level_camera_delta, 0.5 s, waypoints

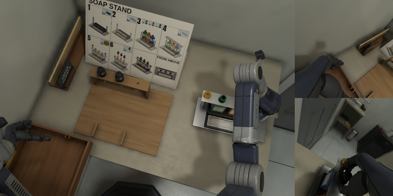R 398 921 315, 0 100 0, 93 0 -36, 23, tips 8 28 123, 26 65 125, 6 67 125, -11 43 56, -22 42 51. L -375 875 211, 59 75 30, 75 -39 -53, 96, tips 15 12 123, 21 -106 124, 4 -106 125, -13 -107 122, -28 -104 102. Base. Camera 1072, -1 94 35, 100 1 0

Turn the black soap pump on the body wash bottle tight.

R500500500500500500505t498497499i500503499m501504500r500500500l501499500 L500500500 B500500500
